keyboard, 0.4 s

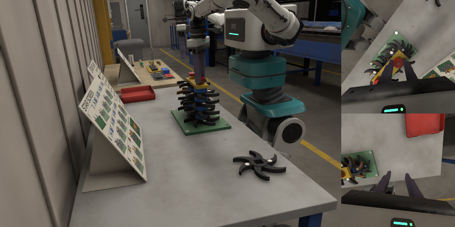R 52 219 1476, 0 100 0, 9 0 100, 52. L 103 263 1103, 0 100 0, -48 0 -88, 34. Base. Camera 1272, -3 35 94, 100 8 0

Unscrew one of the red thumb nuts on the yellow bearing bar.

L> q47 x34
